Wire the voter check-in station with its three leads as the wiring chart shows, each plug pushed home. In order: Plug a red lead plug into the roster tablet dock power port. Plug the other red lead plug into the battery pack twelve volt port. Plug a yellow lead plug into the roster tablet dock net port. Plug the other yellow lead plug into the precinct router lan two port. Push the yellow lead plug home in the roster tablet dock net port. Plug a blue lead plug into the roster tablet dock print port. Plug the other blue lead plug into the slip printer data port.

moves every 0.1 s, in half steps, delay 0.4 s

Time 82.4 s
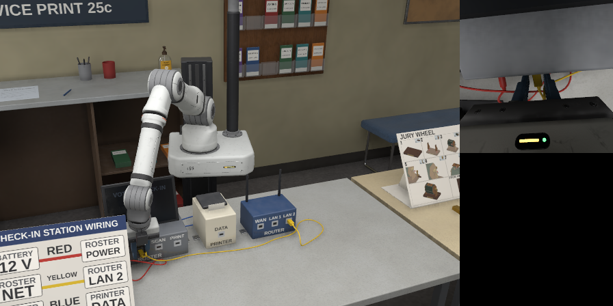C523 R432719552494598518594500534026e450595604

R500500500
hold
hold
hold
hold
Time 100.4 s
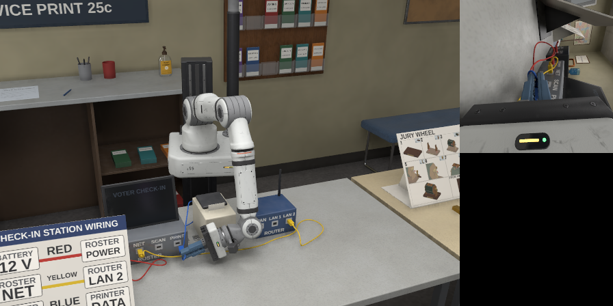C523 R465718551408530476470405497005e506615600

R520500506
hold
R501500502
hold
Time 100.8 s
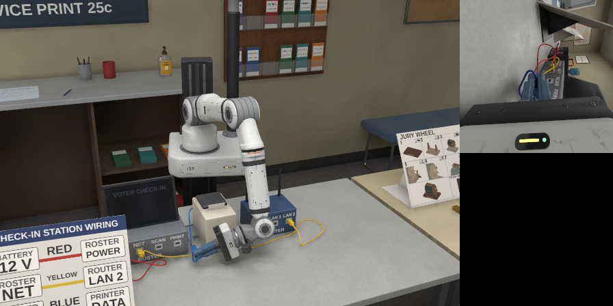C523 R474718551408530476470405497005e511616602

hold
R486498500501500502500
R468498499502502503500
R451500498502502503500
R444500498
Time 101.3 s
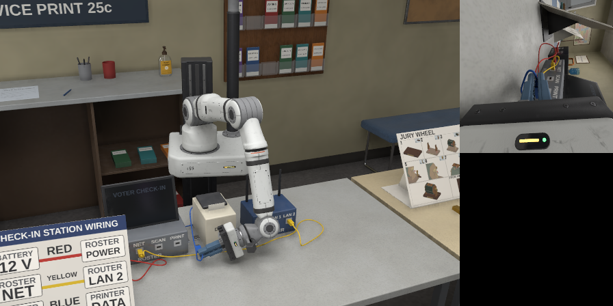C523 R477718552408530476470405497005e513617602

R446500501
R454498506
R468498506
R480498506
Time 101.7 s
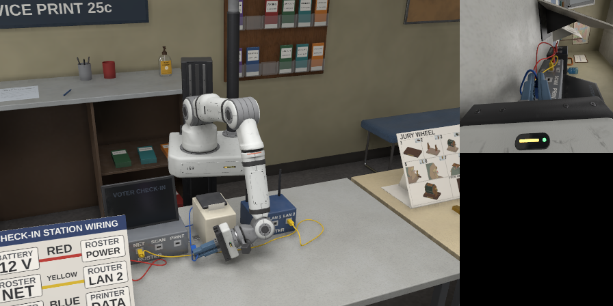C523 R471718552407529477472404496005e510617601

R490500506
hold
hold
hold
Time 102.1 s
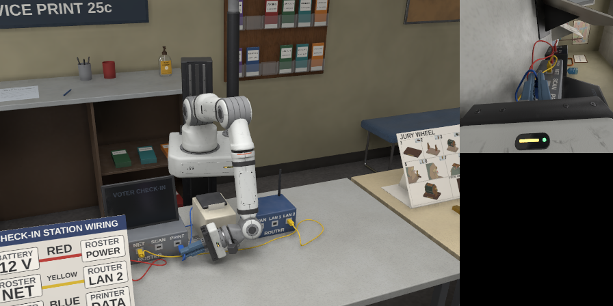C523 R462718552407528477472404496005e504615599

R498498501
R498498504
R497498507
R497500509
R497500509
